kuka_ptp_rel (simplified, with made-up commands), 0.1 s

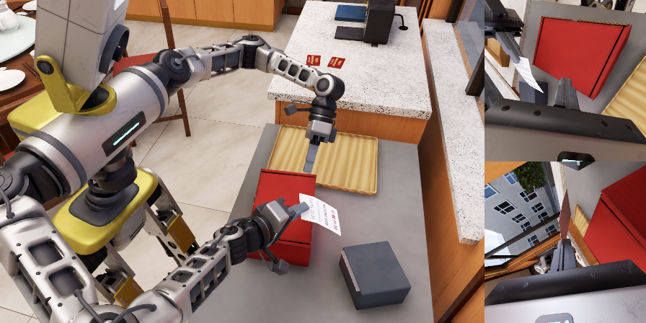R joints 82 22 -111 105 -28 -21 34, 442 134 963, 39 89 -26, -31 -13 -94, 0. L joints 45 74 -47 102 115 -75 37, 407 276 951, 3 -63 -78, -30 73 -61, 0. Torso joints 416. Base. Camera 579 -376 1600, -36 64 -69, 89 46 -4

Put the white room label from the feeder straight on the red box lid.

R: PTP_REL {A1 -0.36, A2 -2.75, A3 -0.88, A4 3.01, A5 2.86, A6 -7.32, A7 -2.12}
R: GRIP(0.5)
